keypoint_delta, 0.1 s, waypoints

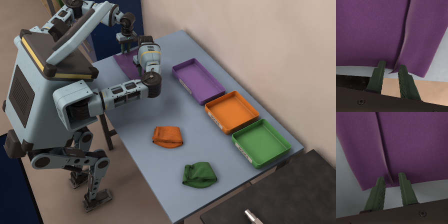R -183 1320 1425, -15 98 -8, 86 17 49, 25. L -297 1320 1628, -17 98 -9, -85 -20 -49, 25. Base. Camera 2167, -2 76 65, 100 3 0

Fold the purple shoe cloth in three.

R501490500526509516527498517 L499490499529511517530499518 B500500500
